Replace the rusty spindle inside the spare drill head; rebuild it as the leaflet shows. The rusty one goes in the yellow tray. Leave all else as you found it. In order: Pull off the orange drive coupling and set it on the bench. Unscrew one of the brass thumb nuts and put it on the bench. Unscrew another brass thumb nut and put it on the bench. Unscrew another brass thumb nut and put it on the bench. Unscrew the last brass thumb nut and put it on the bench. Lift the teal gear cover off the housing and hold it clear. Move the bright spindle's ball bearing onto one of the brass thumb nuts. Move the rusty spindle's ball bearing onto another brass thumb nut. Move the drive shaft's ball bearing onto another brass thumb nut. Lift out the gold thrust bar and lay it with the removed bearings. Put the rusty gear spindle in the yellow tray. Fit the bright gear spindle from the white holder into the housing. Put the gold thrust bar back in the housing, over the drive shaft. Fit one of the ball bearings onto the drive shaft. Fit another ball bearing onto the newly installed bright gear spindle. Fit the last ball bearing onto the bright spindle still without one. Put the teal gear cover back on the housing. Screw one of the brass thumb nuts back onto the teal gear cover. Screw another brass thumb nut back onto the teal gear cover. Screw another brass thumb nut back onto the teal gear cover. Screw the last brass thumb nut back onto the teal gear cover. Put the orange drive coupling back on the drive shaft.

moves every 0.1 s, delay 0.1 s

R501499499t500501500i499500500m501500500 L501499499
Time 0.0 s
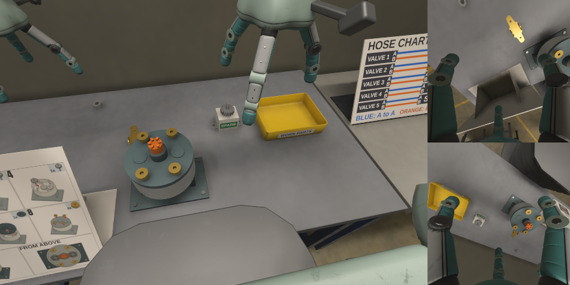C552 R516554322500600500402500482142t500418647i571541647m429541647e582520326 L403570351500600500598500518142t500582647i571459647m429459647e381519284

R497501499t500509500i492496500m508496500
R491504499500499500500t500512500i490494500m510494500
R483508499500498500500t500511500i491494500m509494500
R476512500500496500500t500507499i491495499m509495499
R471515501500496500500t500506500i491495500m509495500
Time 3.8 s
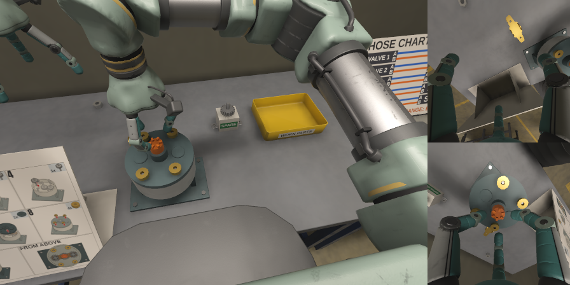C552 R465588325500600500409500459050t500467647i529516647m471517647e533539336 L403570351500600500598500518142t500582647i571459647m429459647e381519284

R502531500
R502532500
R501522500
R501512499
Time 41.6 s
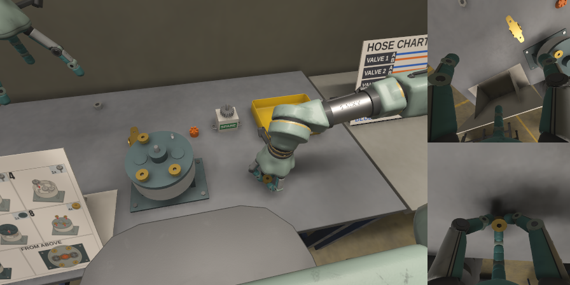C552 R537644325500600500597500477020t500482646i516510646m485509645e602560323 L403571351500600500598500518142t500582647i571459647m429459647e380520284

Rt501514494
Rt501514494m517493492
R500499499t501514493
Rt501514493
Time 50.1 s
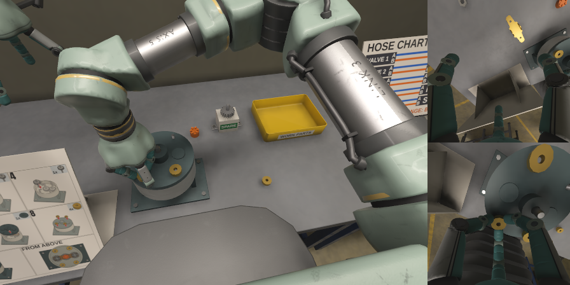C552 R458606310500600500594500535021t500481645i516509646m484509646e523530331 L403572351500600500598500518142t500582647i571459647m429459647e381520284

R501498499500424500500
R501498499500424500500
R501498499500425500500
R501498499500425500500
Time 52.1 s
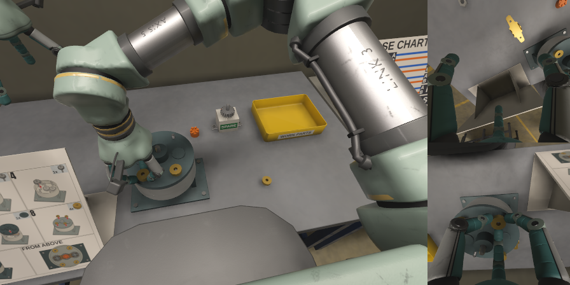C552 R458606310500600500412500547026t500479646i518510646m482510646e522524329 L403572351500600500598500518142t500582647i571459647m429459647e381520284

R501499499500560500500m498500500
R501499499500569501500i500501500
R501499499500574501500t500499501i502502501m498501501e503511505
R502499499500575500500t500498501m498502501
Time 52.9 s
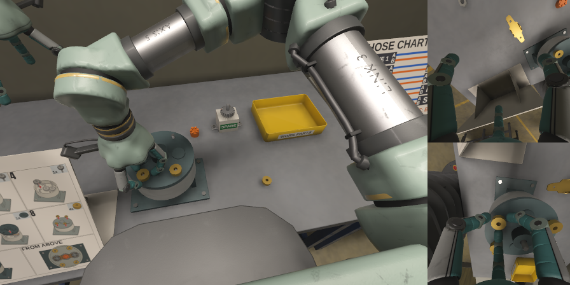C552 R459606310500600500543500590033t500476646i521513646m478512647e523528331 L403572351500600500598500518142t500582647i571459647m429459647e381520284

R501498499500576500500
R501499499500576500500
R501499499501575500500
R501499499501575500500e502515505
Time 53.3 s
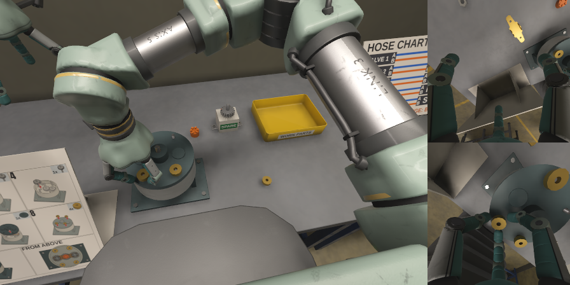C552 R458606310500600500596500528034t500475646i522513646m478512647e523531332 L403572351500600500598500518142t500582647i571459647m429459647e381520284

R501499499500575500500
R502499499500576501500m500501500
R501499499500576501500
R501499499500575500500
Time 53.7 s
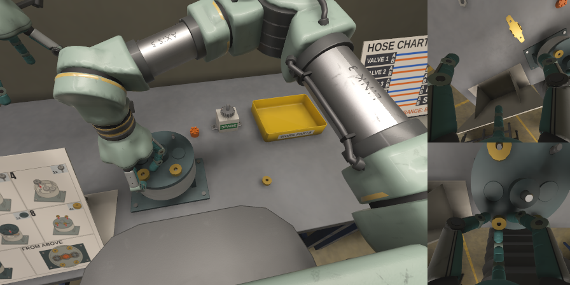C552 R458606310500600500585500448034t500475646i522513646m479513647e524536333 L403572351500600500598500518142t500582647i571459647m429459647e381520284

R501499499500575500500
R501499499500575500500
R501499499500576500500
R502499499500576500500
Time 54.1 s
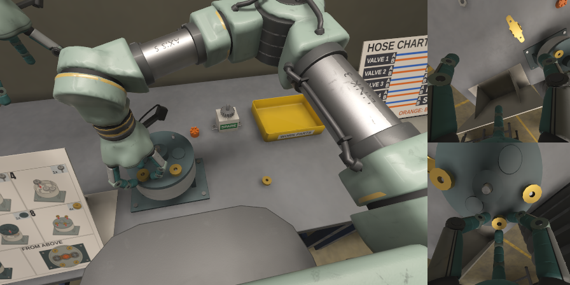C552 R458606310500600500519500402034t500475646i522513646m479513647e524540334 L403572351500600500598500518142t500582647i571459647m429459647e381520284

R502499499500575500500
R501499499500575500500
R501499499500571500500
R501499499500552500500
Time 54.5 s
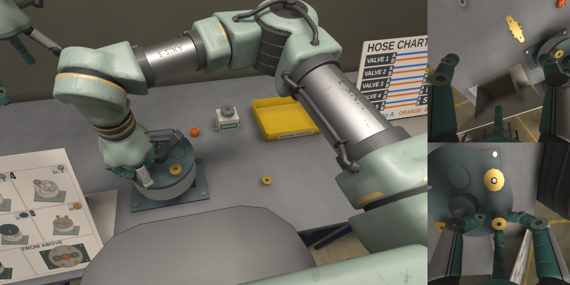C552 R458606310500600500441500420034t500475646i522513646m479513647e524546335 L403572351500600500598500518142t500582647i571459647m429459647e381520284

R501498499500530500500
hold
hold
hold
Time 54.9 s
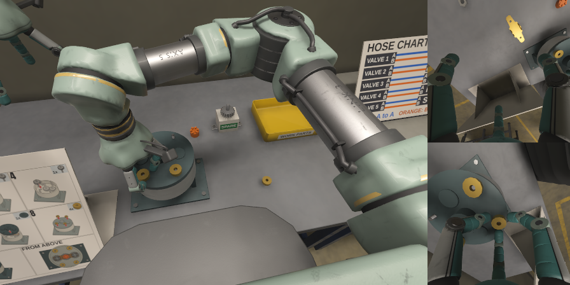C552 R458606310500600500422500438034t500475646i522513646m479513647e524547335 L403572351500600500598500518142t500582647i571459647m429459647e381520284

hold
R501499499500499500500t500504501i497498501m505497500
R501499499500497500500
R501499499500492500500t500504500i496498500m505497500
R502499499500486500500t500505500i495497500m503498500
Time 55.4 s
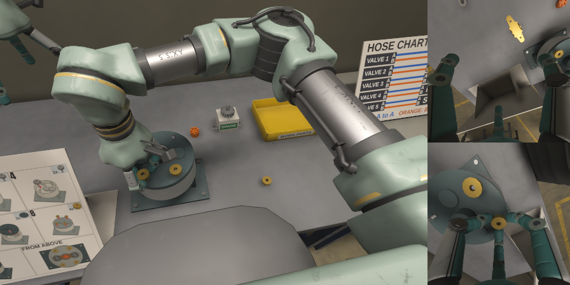C552 R458606310500600500424500435027t500479647i519511647m483510647e524547335 L403572351500600500598500518142t500582647i571459647m429459647e381520284

R502499499500473500500t500505498i494496497m506496497
R502499499500460500500t500509496i489494495m512493494
R501499499500446500500t500511494i487492492m516492491
R501498499500436500500t500511495i487491492m516492491
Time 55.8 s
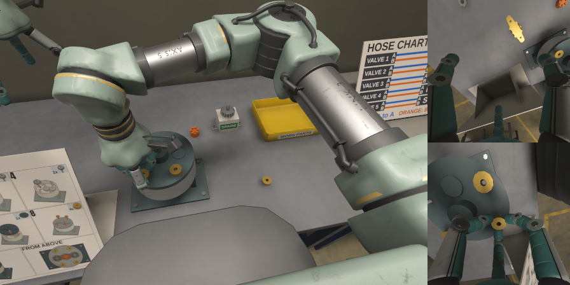C552 R459606310500600500453500412022t500482646i516510646m483509646e524544335 L403572351500600500598500518142t500582647i571459647m429459647e381520284

R501498499500431500500e500487498
R502498499500428501500t500511495i486490492m517493491
R502498499500427501500t500513494i484489491m519492490
R502498499500427500500t500514493i482488489m521490488
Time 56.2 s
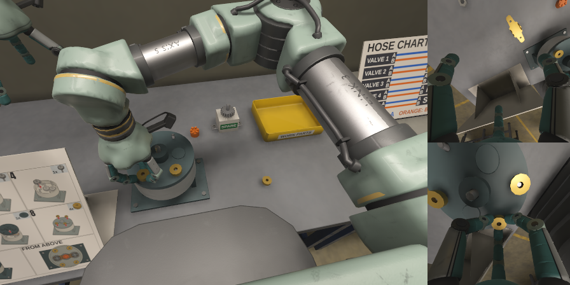C552 R458606310500600500528500404021t500482646i516510646m484509646e524540334 L403572351500600500598500518142t500582647i571459647m429459647e381520284

R502498499501427500500t500515492i481488488m522490487
R502498499500427500500
R502498500500427500500
R502498500500427500500
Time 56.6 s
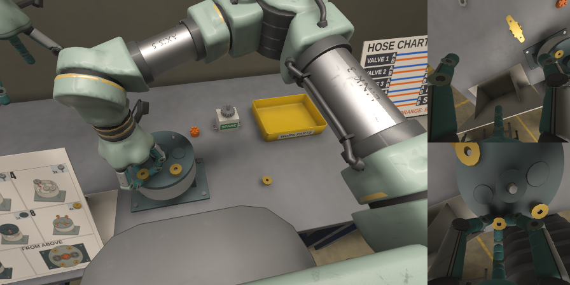C552 R459606310500600500589500454021t500482646i516510646m484508646e524535333 L403572351500600500598500518142t500582647i571459647m429459647e381520284

R501498500500427500500
R501498500500427500500
R501498500500427501500
R501498500500427501500
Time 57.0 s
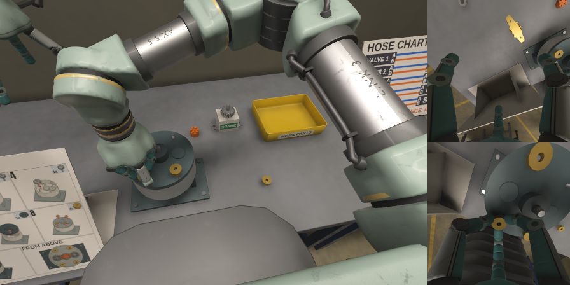C552 R459606310500600500595500532021t500482645i516510646m484508646e523531332 L403571351500600500598500518142t500582647i571459647m429459647e381520284

R501498500500426501500
R501498500500426500500t500514493i481487488m522491487
R501498500501427500500
R500498500500427500500
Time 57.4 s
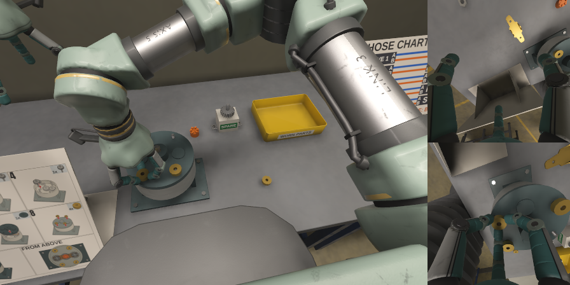C552 R459606310500600500542500591021t500482645i516510646m484508646e523527330 L403572351500600500598500518142t500582647i571459647m429459647e381520284

R500498500500427501500
R500498500500427500500m522492487
R500498499500427501500
R500498499500426500500
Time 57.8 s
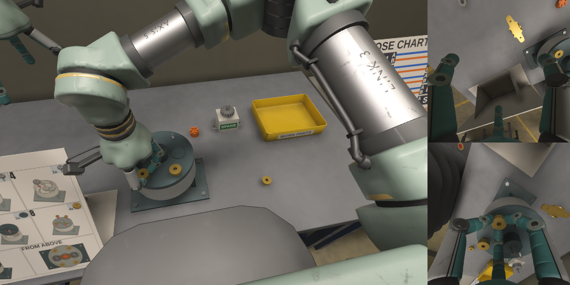C552 R459606310500600500464500593021t500482645i516509646m484509646e522525329 L403572351500600500598500518142t500582647i571459647m429459647e381520284

R500498499500426500500
R500498499500430500500
R500498498500449500500
hold
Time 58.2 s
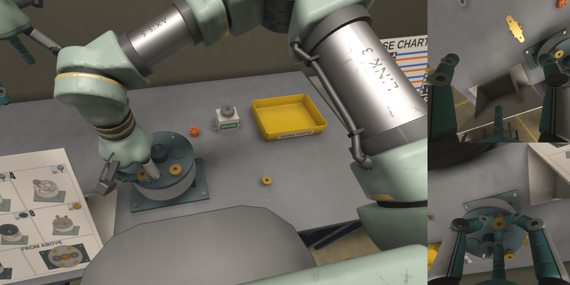C552 R459606310500600500410500543021t500482646i516509646m485509646e522523329 L403572351500600500598500518142t500582647i571459647m429459647e381520284

hold
hold
R501498498500499501500
hold
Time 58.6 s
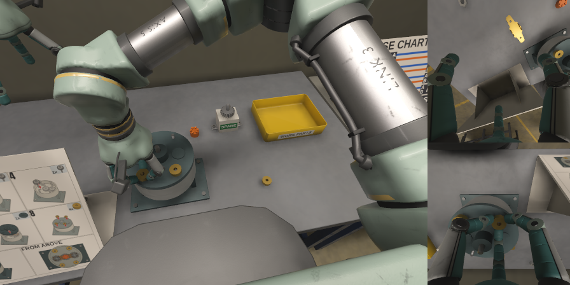C552 R459606310500600500406500534021t500482646i516509646m485509646e522523328 L403572351500600500598500518142t500582647i571459647m429459647e381520284

hold
R501498498500500500500
Ri480488488m522492488
hold
R500498498500502500500t500508497i490494495m512496495
R500498498500504500500t500499500i500499500m500499500
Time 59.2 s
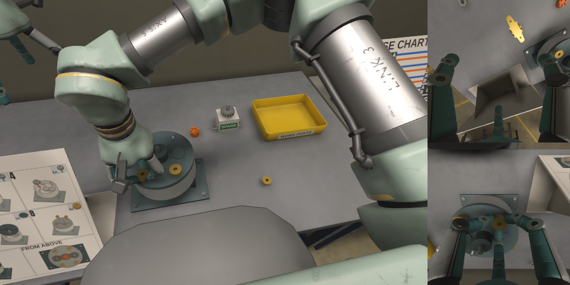C552 R459606310500600500406500533021t500482646i517509646m484509646e522523328 L403572351500600500598500518142t500582647i571459647m429459647e381520284

R501499498500512500500t500499500i501501500m499500500
R501499498500522500500t500498500i502501500m498501500
R501499498500538500500t500497499i503502499m498502499
R501499499500553500500i502502500e501509504
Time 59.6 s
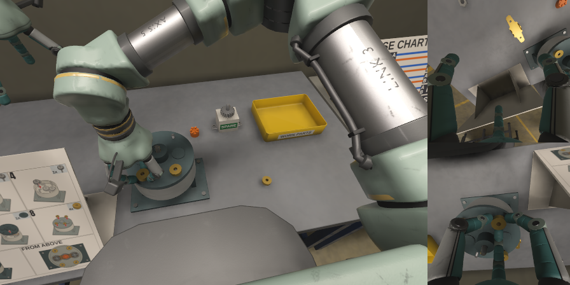C552 R458606310500600500415500552027t500478646i519510646m482511646e522523329 L403571351500600500598500518142t500582647i571459647m429459647e381520284

R501499499500565500500
R502499500500572500500m498501500
R502499500500575500500t500499501i501501501m498501501
R502499499501575500500
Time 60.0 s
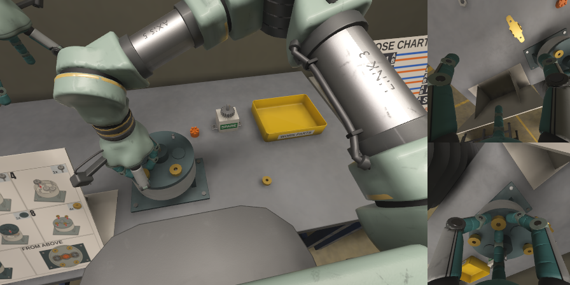C552 R458606310500600500473500596031t500476645i520512646m480512646e523526330 L403572351500600500598500518142t500582647i571459647m429459647e381520284

R501499499501575500500t500499501i501500500
R501499499500575500500i501500500m499500500
R501499499500576501500t500499500
R501499499500576501500
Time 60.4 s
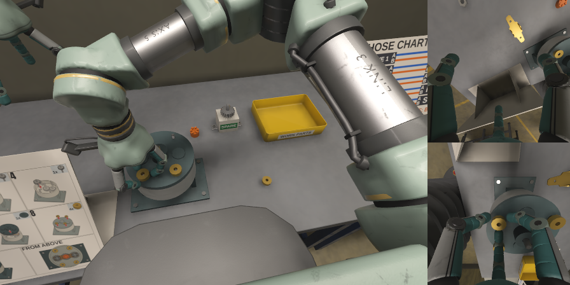C552 R458606310500600500553500585033t500475646i521512646m479512646e523528331 L403572351500600500598500518142t500582647i571459647m429459647e381520284

R501498499500576500500
R502499499500575500500
R502499499500575500500
R501499499500575500500e500515504
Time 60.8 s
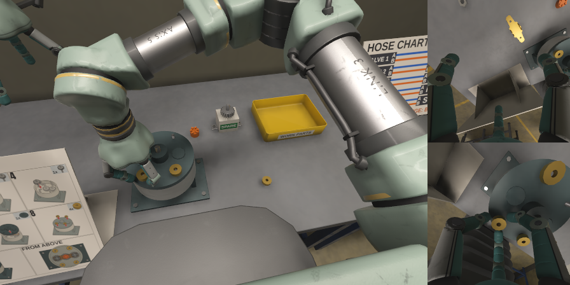C552 R458606310500600500598500518034t500475646i522511646m479512646e523531332 L403572351500600500598500518142t500582647i571459647m429459647e381520284

R502499499500576500500
R501499499500576500500
R501498499500576500500
R501499499500575500500
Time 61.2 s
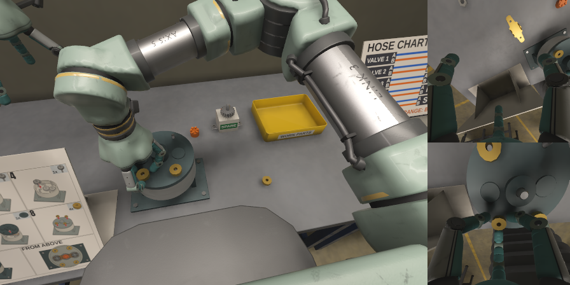C552 R458606310500600500579500439034t500475646i521512646m478512646e524535333 L403572351500600500598500518142t500582647i571459647m429459647e381520284

R501499499500575500500
R501499499500575500500
R501499499500575500500
R501499499500575500500e499520503
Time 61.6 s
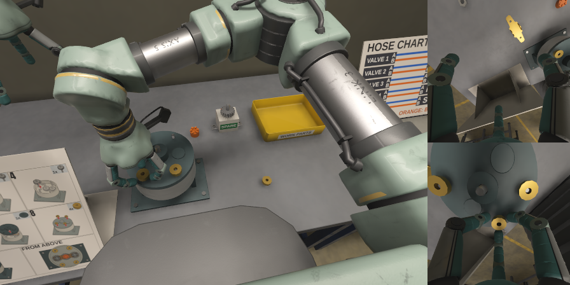C552 R458606310500600500509500400034t500475646i521512646m478512646e524540334 L403572351500600500598500518142t500582647i571459647m429459647e381520284

R502499499500576500500
R501499499500576500500
R502499499500563500500
R501499499500541500500
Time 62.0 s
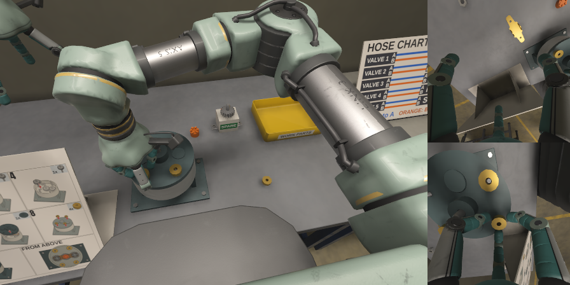C552 R458606310500600500434500425034t500475646i522512646m478512646e524546335 L403572351500600500598500518142t500582647i571459647m429459647e381520284

hold
hold
hold
hold
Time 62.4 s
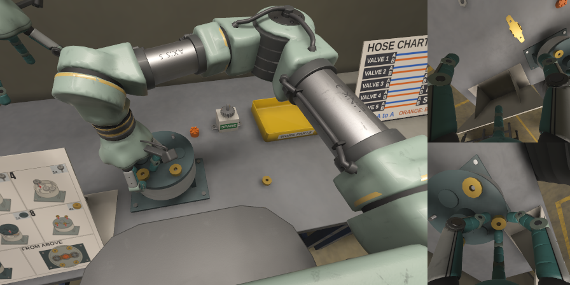C552 R458606310500600500422500438034t500475646i522512646m478512646e524547335 L403572351500600500598500518142t500582647i571459647m429459647e381520284

R502499499500499500500t500503500i497498500m503498500
R502499499500497500500t500504500i496498500m504498500
R502499499500492500500t500504500i496498500m504498500
R501498499500486500500t500504500i496498500m504498500
R501498499500473500500t500502500i499500500m501500500
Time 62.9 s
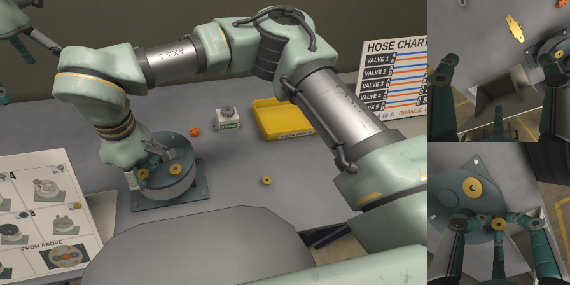C552 R459606310500600500425500434026t500479646i518511647m482510646e524546335 L403572351500600500598500518142t500582647i571459647m429459647e381520284

R501499499500460500500t500503498i494496497m505497497
R501499499500446500500t500508496i488492493m511494494
R501499499500436500500t500511495i485490492m515492492
R501498499500430500500i487492493m514493493
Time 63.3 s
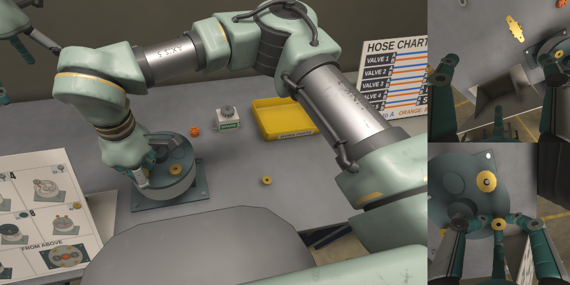C552 R459606310500600500461500408022t500481645i516510646m483509646e524542334 L403572351500600500598500518142t500582647i571459647m429459647e381520284

R501498499500428501500i486492493m514492493
R501498499500427501500t500512494i484491491m516491491
R501498499500427501500t500514494i482490490m518490490
R501498499500427500500t500515493i481489489m519490489
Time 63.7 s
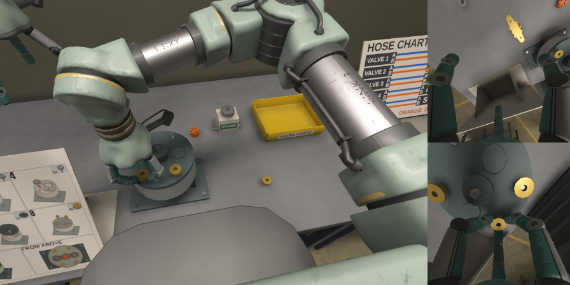C552 R459606310500600500538500407021t500481645i516509646m484509645e524537333 L403572351500600500598500518142t500582647i571459647m429459647e381520284

R501498499501427500500t500514493
R501498499500427500500
R501498499500427500500
R501498499500427500500
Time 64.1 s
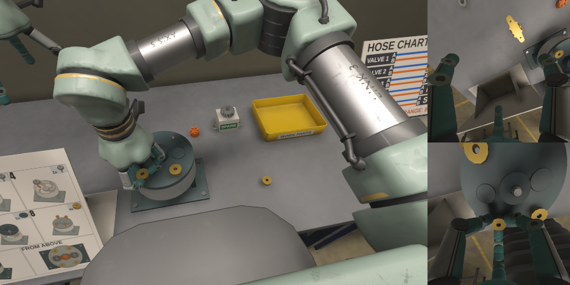C552 R459606310500600500593500463021t500482645i516509646m484509645e523533332 L403572351500600500598500518142t500582647i571459647m429459647e381520284

R501498499500427500500
R501498499500427500500
R501498499500427500500
R501498499500426501500
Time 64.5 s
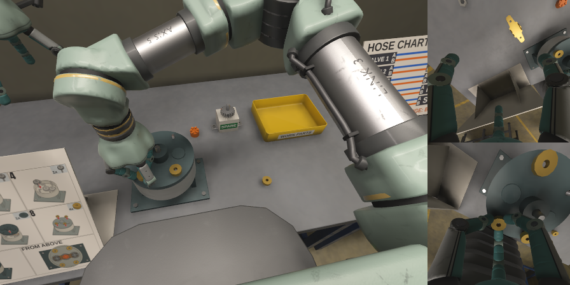C552 R458606310500600500591500542021t500482645i516509646m484509645e523529331 L403572351500600500598500518142t500582647i571459647m429459647e381520284

R501498499500426501500e500497499
R501498499500427500500
R502498499500427500500
R502498499500427500500
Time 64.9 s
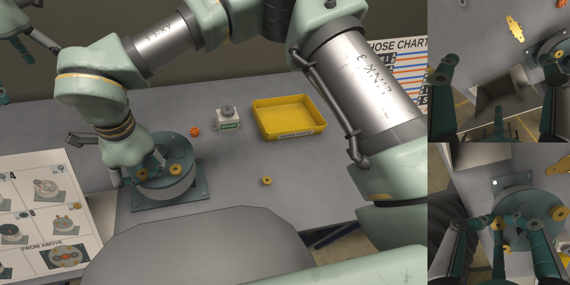C552 R458606310500600500532500595021t500482645i516509646m484509645e523527330 L403572351500600500598500518142t500582647i571459647m429459647e381520284

R502498499500427500500
R502498499500427500500
R501498499500427500500
R501498499500426500500
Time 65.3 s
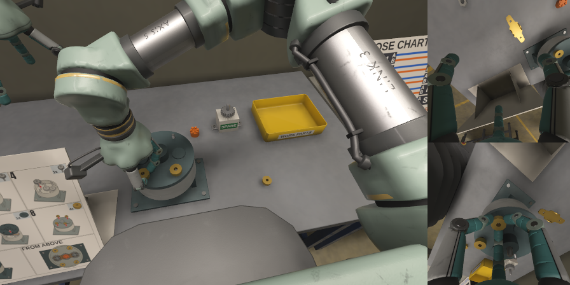C552 R459606310500600500454500589021t500481645i516509646m484509645e523525329 L403572351500600500598500518142t500582647i571459647m429459647e381520284

R501499499500430500500
R501499500500449500500
R501499500500471500500
Rt500512494i485492491m516490491
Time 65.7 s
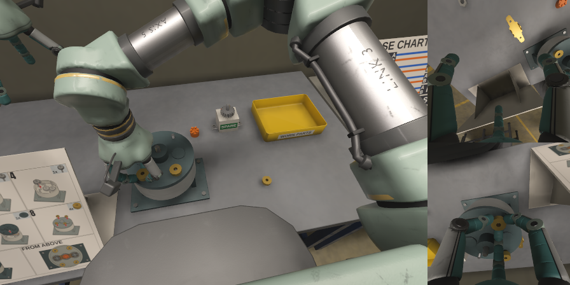C552 R458606310500600500408500539021t500481645i516509646m484509645e522524329 L403572351500600500598500518142t500582647i571459647m429459647e381520284

Rt500513493i482491490m518489489
Rt500514493i481490489m519489489
hold
R501498499500502500500t500508497i490495495m510495495
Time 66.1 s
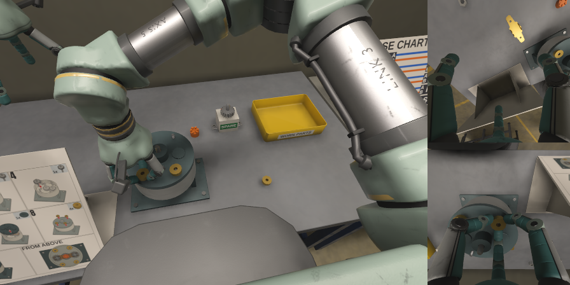C552 R458606310500600500406500533021t500481645i516509645m484508645e522524329 L403572351500600500598500518142t500582647i571459647m429459647e381520284

R501498499500505500500t500500501i500500501m500500501
R501499499500512500500t500499500i501501500m499501500
R502499499500522500500t500498500i502501500m498501500
R502499499501537500500t500498499i502501499m498501499
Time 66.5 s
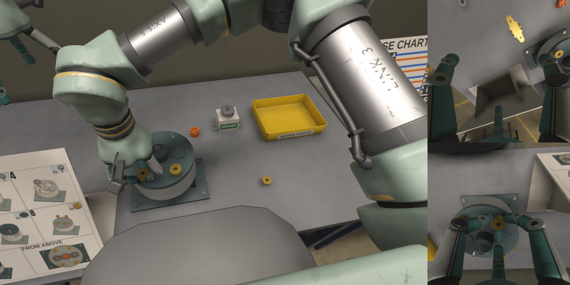C552 R458606310500600500410500543025t500479646i518510646m482510646e522524329 L403572351500600500598500518142t500582647i571459647m429459647e381520284

R502499499501553500500
R501499499500565500500
R501499499500572501500
R501499499500575501500t500499501i502502501m498501501
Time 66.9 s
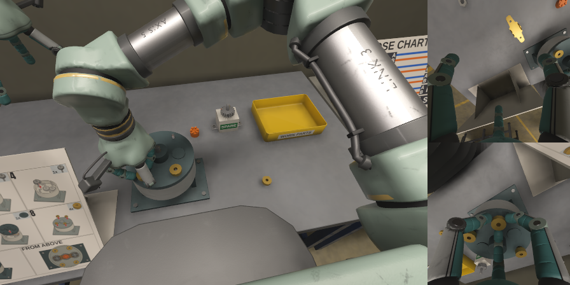C552 R458606310500600500453500588028t500477645i519510646m481510645e522525329 L403572351500600500598500518142t500582647i571459647m429459647e381520284

R502499499500575500500t500498501m498502501
R502499499500575500500i502502501e503511505
R501499499500575500500
R501499499500576500500t500499500
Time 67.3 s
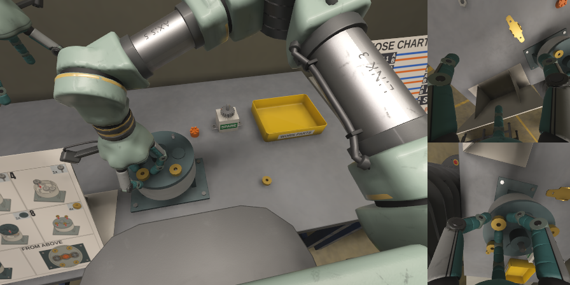C552 R459606310500600500533500594033t500476646i521512647m479512646e523527330 L403572351500600500598500518142t500582647i571459647m429459647e381520284

R501498499500576500500
R501498499500576500500
R501499499500575500500
R501499499501575500500
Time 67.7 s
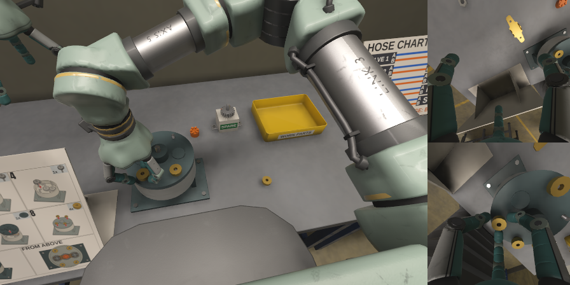C552 R458606310500600499592500538033t500475646i521513647m479512646e523530331 L403572351500600500598500518142t500582647i571459647m429459647e381520284

R501499499501575500500
R502499499500576500500i501501500
R502499499500576500500
R502499499500576500500e502517505
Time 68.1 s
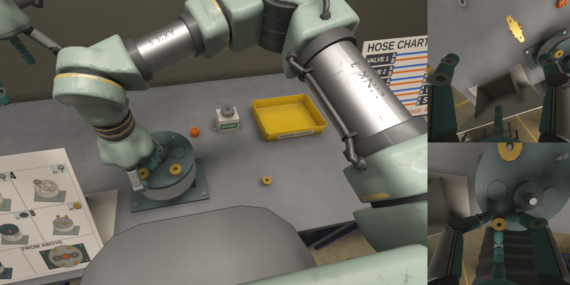C552 R459606310500600500590500457034t500475646i522513647m479512646e524533332 L403572351500600500598500518142t500582647i571459647m429459647e381520284

R501499499500575500500
R501499499500575500500
R501499499500575500500
R501499499500575500500
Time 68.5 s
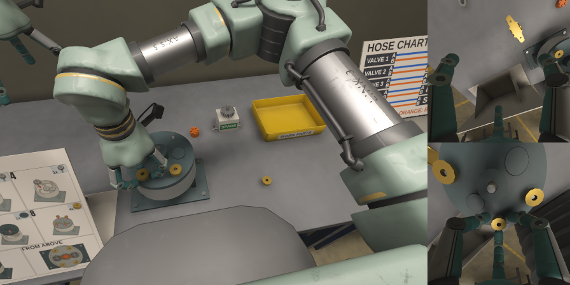C552 R458606310500600500529500404034t500475646i522513647m479512646e524538334 L403572351500600500598500518142t500582647i571459647m429459647e381520284

R501499499500575500500
R501499499500576500500
R501498499500576500500
R501499499500563500500
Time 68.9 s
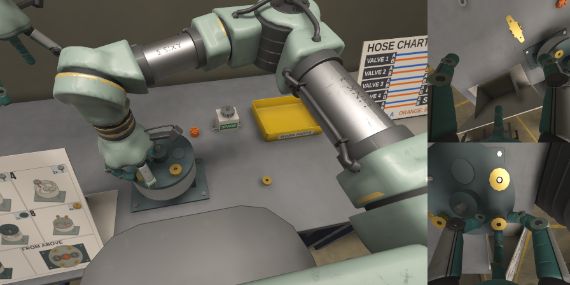C552 R458606310500600500449500414034t500475646i522513647m479512646e524544335 L403572351500600500598500518142t500582647i571459647m429459647e381520284

R501500499500541500500
R502501499
hold
hold
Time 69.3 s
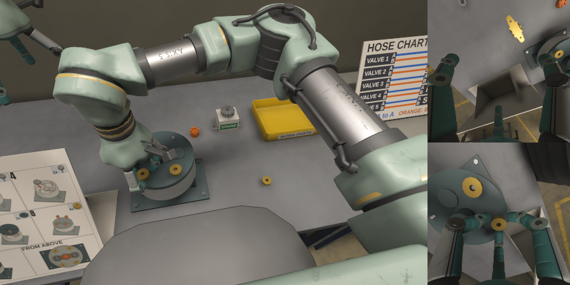C552 R458607310500600500422500437034t500475646i522513647m479512646e524546335 L403572351500600500598500518142t500582647i571459647m429459647e381520284

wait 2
R501499499501499500500t500504500i496497500m503498500
R501499499501497500500
R501499499500492500500t500504500i496498500m504498500
R501499499500486500500t500504500i495498500m504498500
